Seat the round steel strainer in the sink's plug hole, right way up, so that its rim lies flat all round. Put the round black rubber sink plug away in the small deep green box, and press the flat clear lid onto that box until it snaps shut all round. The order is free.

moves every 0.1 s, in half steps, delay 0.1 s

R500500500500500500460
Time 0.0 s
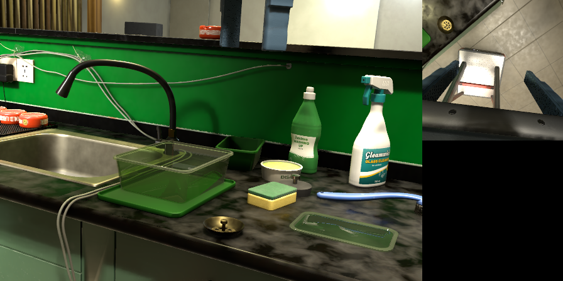C512 R515505393500600500529500404128e412409383

R500514513501498497460
R499538532502496495460
R499558551503494490500
R499572562504492488460
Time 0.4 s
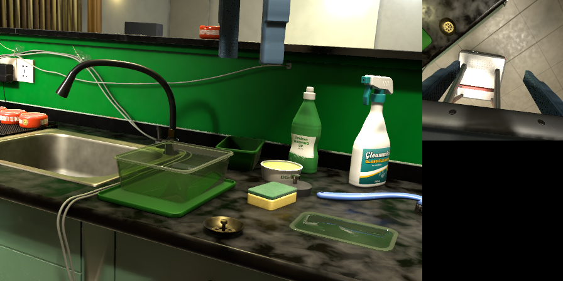C512 R515512399504600501532500405102e412409383

R497578569506490487460
R497582571506490487460
R498582573505490485461
R498582573505490485500
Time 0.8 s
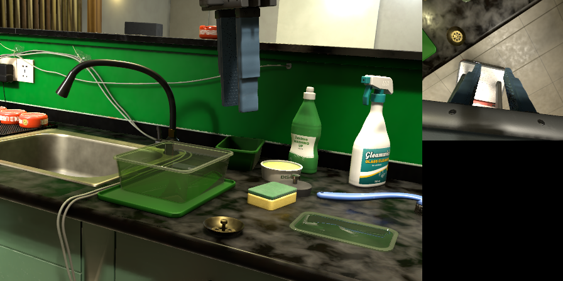C512 R515529414513599505538500408025e415409385

R497582571508490487500
R499580570508490487500
R497580571508490487500
R498580573508488487500
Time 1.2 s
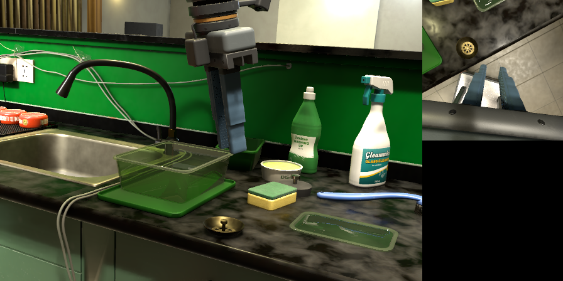C512 R514547429522597511545500411024e423411390

R499580570508488487500
R499578570509490488500
R499568562507494491500
R496556548
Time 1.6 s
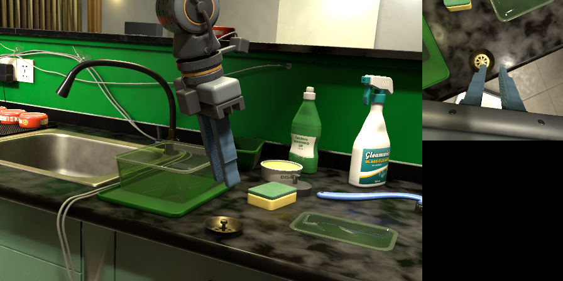C512 R514563444529594517551500414024e435415399

R498536530
R501514515
hold
hold
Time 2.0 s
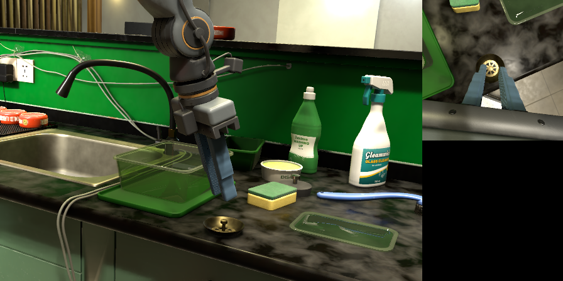C512 R514568448529594517551500414024e438417403

R500504500
R501524504500498500500
R505544509
R505552507
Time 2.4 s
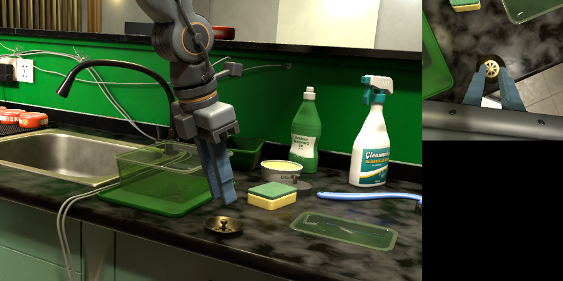C512 R514573449529594518552500414024e442419405

R501548504
R501540502
R500528500
R500514500
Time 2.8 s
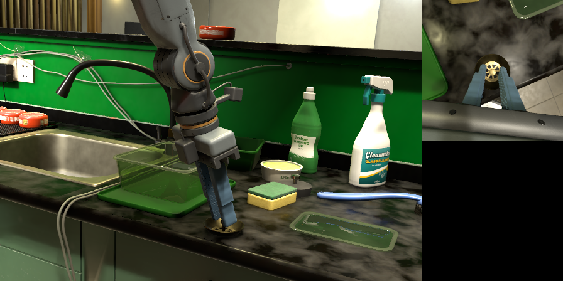C512 R514582449529594518552500414024e449423409

hold
hold
hold
R500500500500500500475
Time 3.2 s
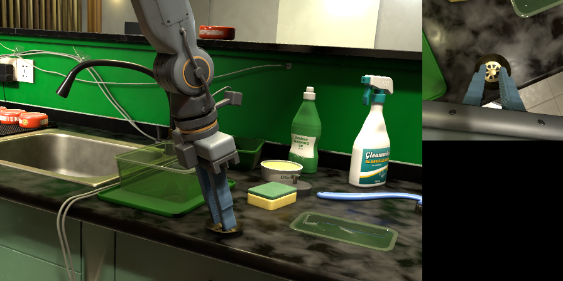C512 R514582449529594518552500414024e449423410

hold
hold
hold
hold
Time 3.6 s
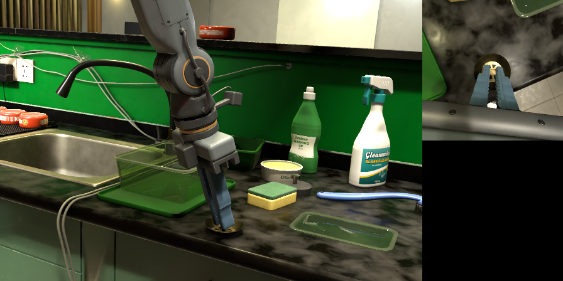C512 R514582449529594518552500414011e449423410

hold
hold
hold
R498474501
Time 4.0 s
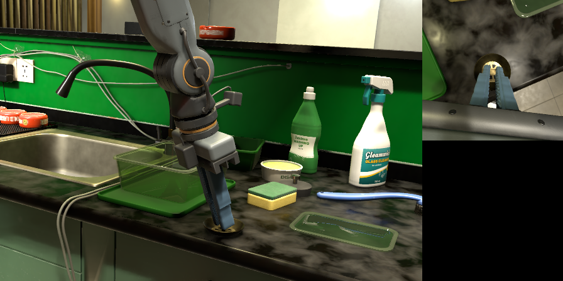C512 R514582449529594518552500414011e449423410

R494448502
R472428512500494500500
R451424524500486500500
R432426535500480500500
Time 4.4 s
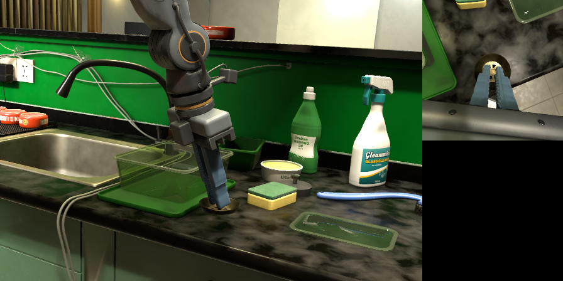C512 R507566453529594520557500418011e436416404

R423436546500476500500
R417446555500472500500
R415456560501472502500
R413466567501472502500
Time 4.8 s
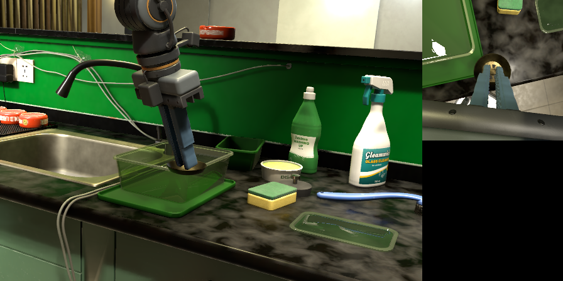C512 R492556463525594524570499429011e421411398

R415474570501472502500
R416482574501472502500
R417490578501472502500
R419496582501472502500
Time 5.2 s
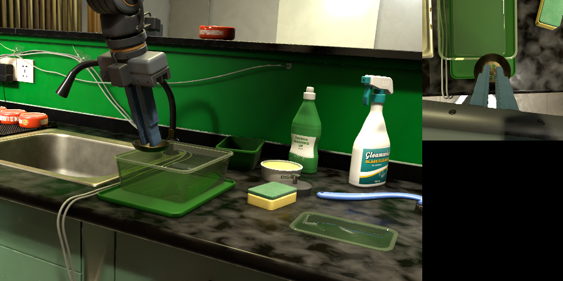C512 R474552478520594528583499444011e416411398

R419504584501474502500
R422510585501474502500
R424516586501472502500
R427520587503472501500
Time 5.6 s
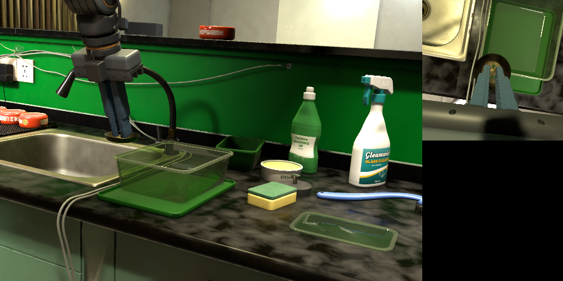C512 R456554498513594531593499464011e415412406

R429526589503472501500
R434532589501472502500
R436536588501472502500
R438540588503472501500
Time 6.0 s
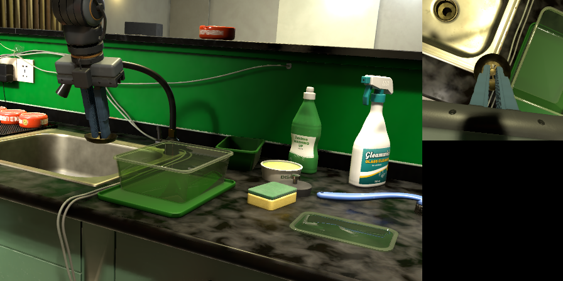C512 R443560514507594533598499481011e416417421

R440542589503472501500
R443546590501474502500
R444550588501474502500
R446552587503472501500
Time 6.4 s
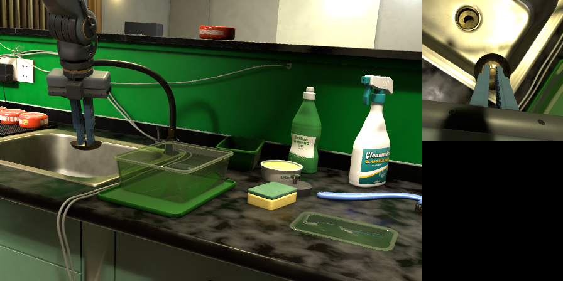C512 R430570535499594533600500503011e415425438

R448556586503472501500
R450558586502474499500
R452560585502474499500
R453560582503474501500
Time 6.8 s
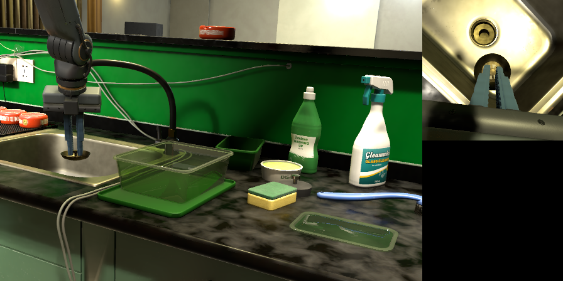C512 R420581550494594533598499520011e414438454

R455560575501476502500
R461550563501486502500
R468538547
R481520526
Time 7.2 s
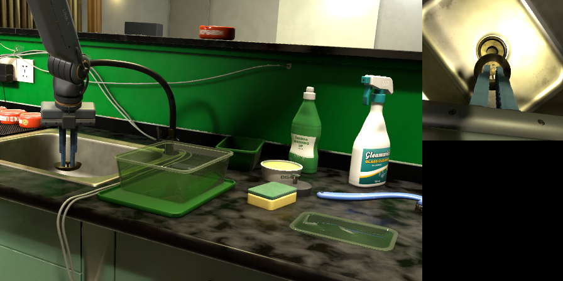C512 R411592564490594532595500531011e411450466

R494508508502500499500
hold
hold
R496522514
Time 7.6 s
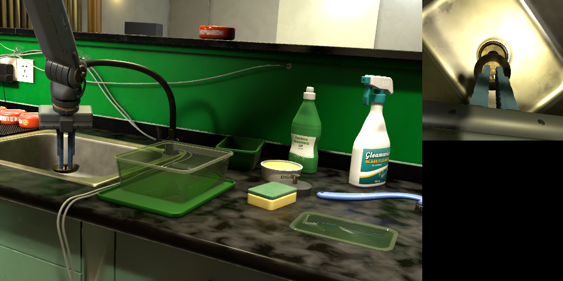C512 R411592565490594533595500531011e411451466

R493546528
R492566537
R490570538
R491576535
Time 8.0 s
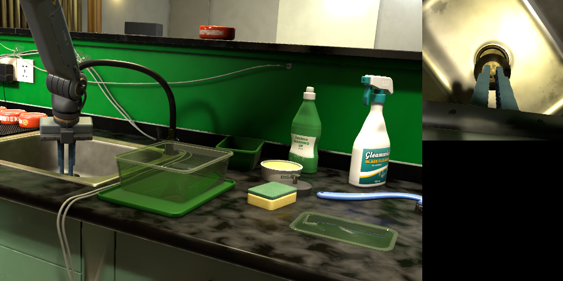C512 R409607573490594532595500531011e410463474

R495574527
R499566515
R499556504
R500542500
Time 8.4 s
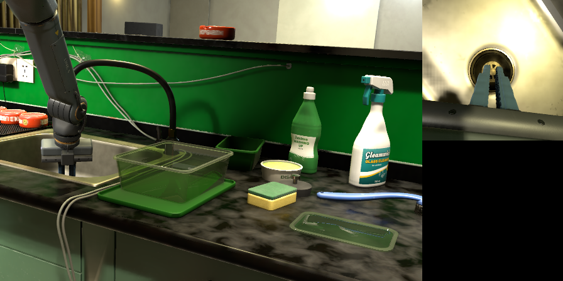C512 R408621575490594532595500531011e410476480

R500532500
R500514500
hold
hold
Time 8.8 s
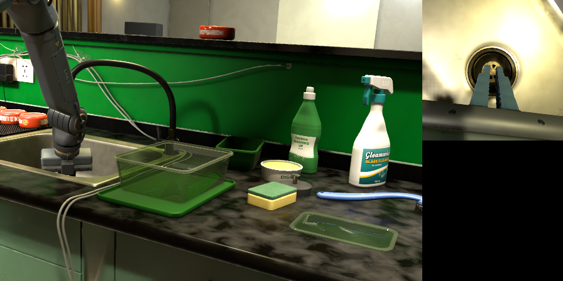C512 R408623576490594533595500531011e410478481

R499504498500500500514
hold
hold
R499504498498500501500
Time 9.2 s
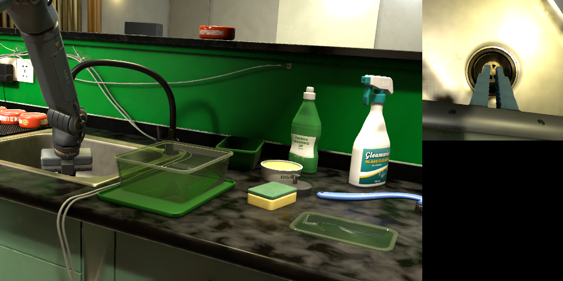C512 R408624575490594533595500531025e410479481

hold
R502498499
hold
hold
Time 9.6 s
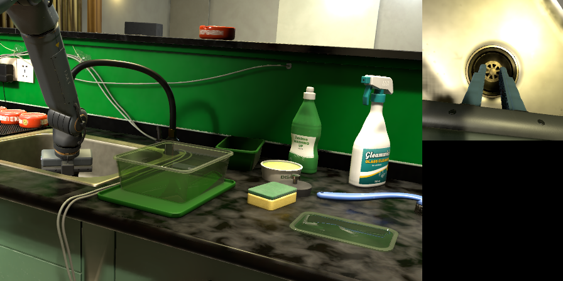C512 R408624575489594532595500531025e410479481

hold
R503468490
R510436481
R528412482500504500500
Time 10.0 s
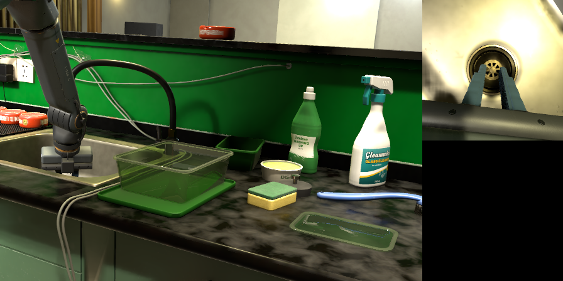C512 R410615573490594533595500530025e411473479

R546408486500510500500
R562406489500516500500
R573414491498520501500
R580422491497522499500
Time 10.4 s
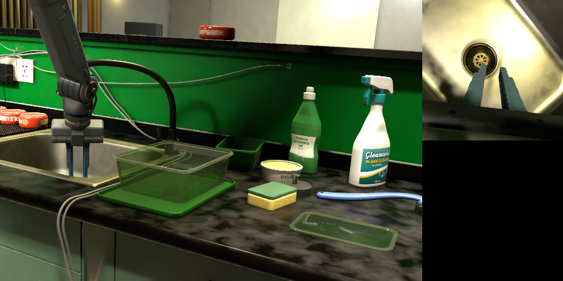C512 R422598571493594534598500520025e416458471

R587428488497524499500
R592434484497524499500
R595440481498524501500
R596444479500524500500
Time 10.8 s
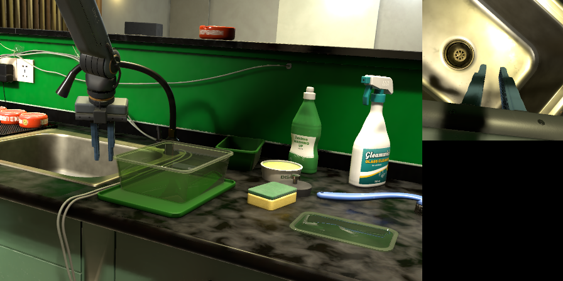C512 R441583568499594533600500503025e423450464

R601448475499524498500
R602454470497524499500
R601460468498524501500
R602464466500522500500
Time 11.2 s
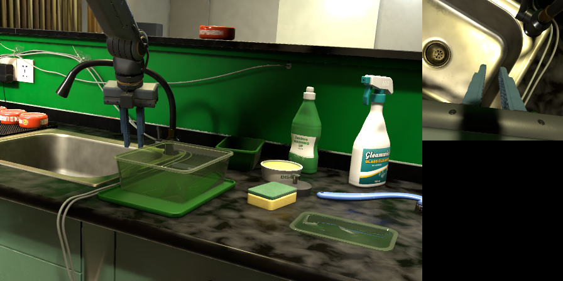C512 R463573562504594533599501485025e430445457

R603468461499522498500
R604472459499524498500
R604476457497524499500
R605480454498524501500
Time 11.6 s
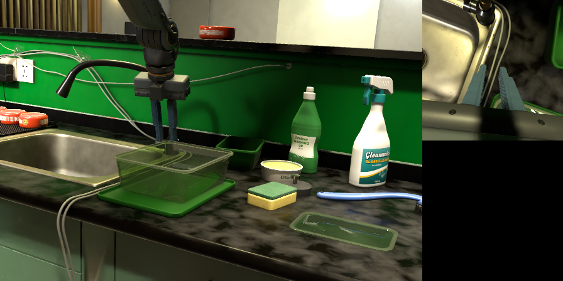C512 R485567553510595531595500469025e438442451

R604484453500524500500
R603488449499524498500
R600488448497524499500
R602492447498524501500
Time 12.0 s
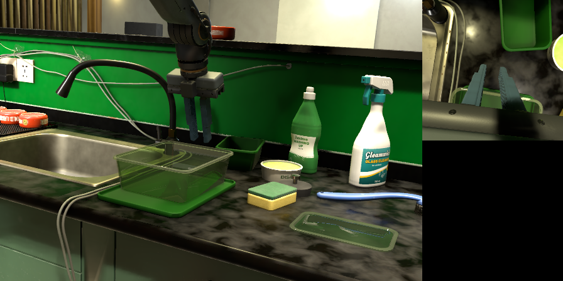C512 R510564541515595528587501450025e446442446

R601496445500522500500
R601498443499522498500
R601500443499524498500
R598504442498524501500
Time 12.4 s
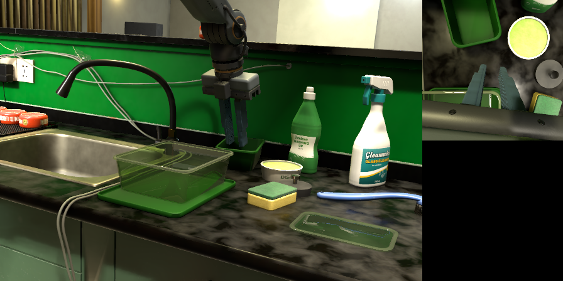C512 R529563530519595525579500438025e455444442

R598506440498524501500
R596508443499524498500
R593510444499522498500
R580508455500514500500
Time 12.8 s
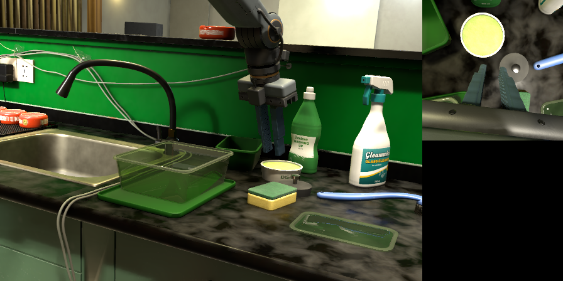C512 R549565518523595521567500426025e464449439

R560508466
R533506484
R511502494499500498500
hold
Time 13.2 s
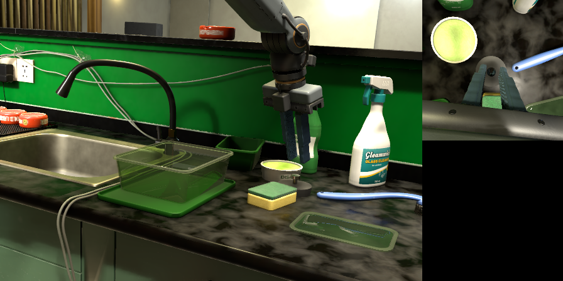C512 R557566513523595520565501424025e469452437

R500498500
R500502500500500500513
R498520501
R497540499
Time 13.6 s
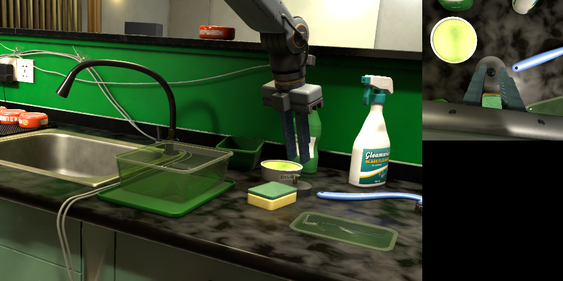C512 R557568513523595520565500424025e469452438

R497548499499500498500
R500542500
R501534502
R500524500
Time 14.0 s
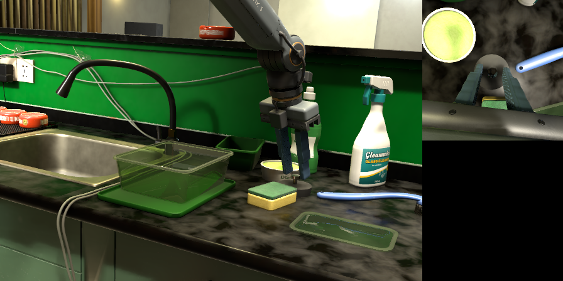C512 R557577513524595520565500424038e471456440

R500512500
hold
hold
hold
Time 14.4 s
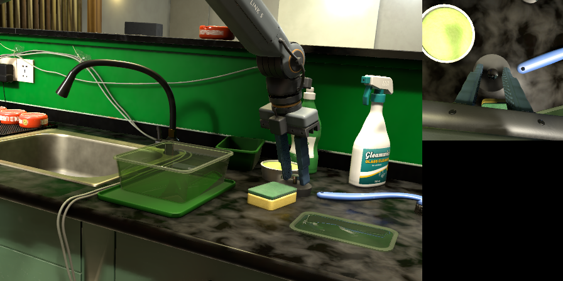C512 R557578513524595520565500424038e471457440

R499500498500500500477
hold
hold
hold
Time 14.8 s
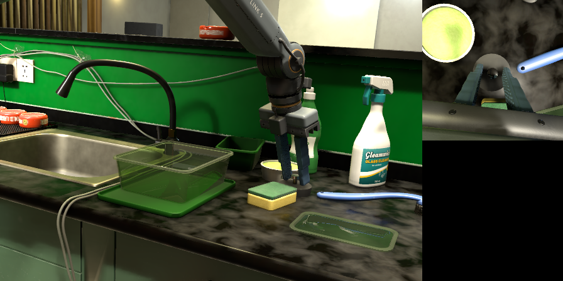C512 R557578513524595520565500424021e471457440

hold
hold
hold
R500500500500500500494
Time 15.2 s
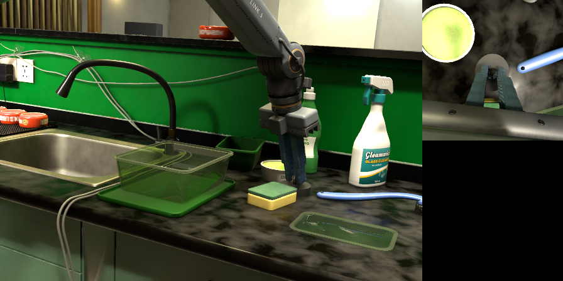C512 R557578513524595520565500424019e471457440

hold
hold
R500476500
R499450503500500500507
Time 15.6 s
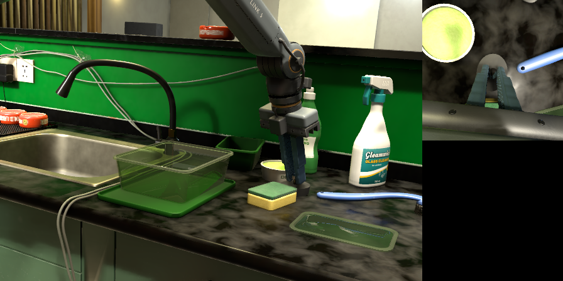C512 R557575513524595520565500424016e470456439

R492426513500494500500
R485420529500488500500
R471430555500480500500
R459452576501474502500
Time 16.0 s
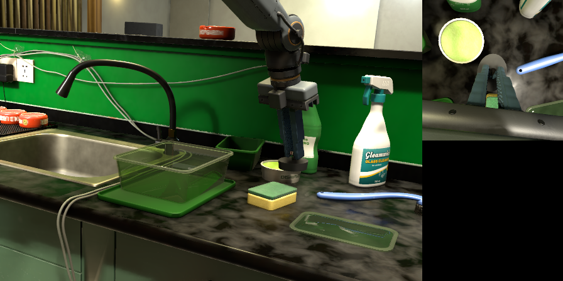C512 R552560521522595523573500432016e466451439

R454474591501472502500
R454484593500472500500
R454492597500470500500
R456494596500470500500
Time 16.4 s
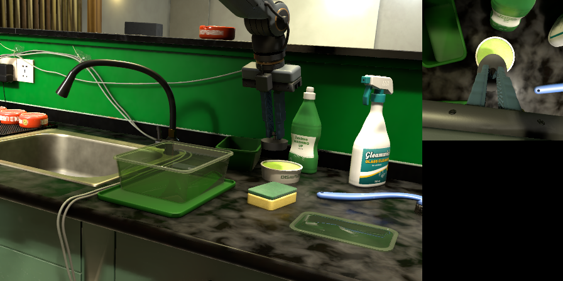C512 R544557539517595525585499447016e463456447

R456496596503470501500
R457498596503470501500
R459498595502472499500
R460500591502474499500
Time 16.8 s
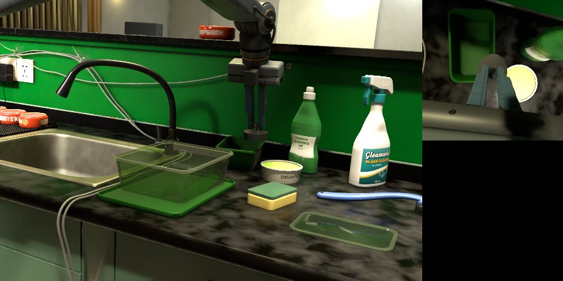C512 R535557559510595529594500466016e463470458

R467502575502480499500
R478506557501488502500
R488502532
R495500510502498499500
